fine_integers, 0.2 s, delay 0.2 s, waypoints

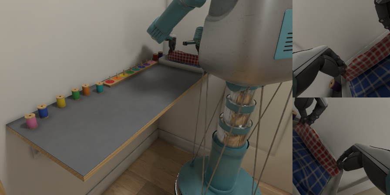R 456 -76 84, 20 -29 -94, 74 -58 33, 0, tips 14 48 123, 21 54 125, 4 43 123. L 611 33 84, 20 -28 -94, -59 73 -34, 0, tips 12 -41 122, 21 -45 124, 3 -48 125. Base. Camera -626 704 461, 82 -33 -47, -36 -93 3
45613,-7616,8351,25184,12006,812,0,1445,4770,12285,2104,5435,12515,389,4274,12276,61093,3255,8396,-10007,28300,-5103,0,1208,-4088,12238,2130,-4479,12374,329,-4766,12494,0,0,0

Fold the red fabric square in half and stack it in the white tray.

43731,-5003,6557,25217,12124,785,0,2008,7892,10414,1903,3130,11346,563,3551,11809,59246,5947,6582,-10147,28292,-5066,0,1978,-7133,10639,1801,-2452,11193,474,-3726,11892,-37,40,2
